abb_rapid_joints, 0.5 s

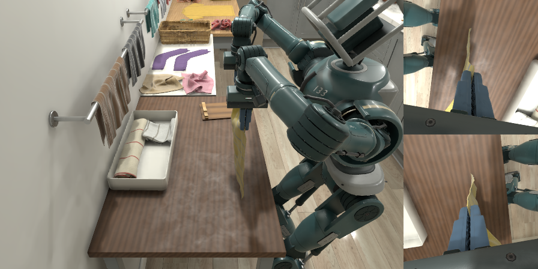R joints 123 41 -93 118 -59 95 -12, 338 -132 295, 1 0 -100, -100 0 -1, 2. L joints 127 38 -97 116 -57 92 -13, 343 115 297, 1 0 -100, 100 0 1, 2. Torso joints 356. Base. Camera 459 842 819, 1 -80 -61, -100 0 -2
T_ROB_R: MoveAbsJ [123.3,41.4,-92.5,118.2,-59.3,95.2,-12.2], vmax, fine, tool0;
T_ROB_R: g_MoveTo 2.4;
T_ROB_L: MoveAbsJ [127.4,37.5,-97.5,115.8,-57.1,91.7,-13.4], vmax, fine, tool0;
T_ROB_L: g_MoveTo 2.3;
Set_torso [355.6];
Set_base [0.0,0.0,0.0];

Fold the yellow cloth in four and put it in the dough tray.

T_ROB_R: MoveAbsJ [123.2,41.4,-92.5,118.2,-59.3,95.2,-12.2], vmax, fine, tool0;
T_ROB_R: g_MoveTo 0.0;
T_ROB_L: g_MoveTo 0.0;
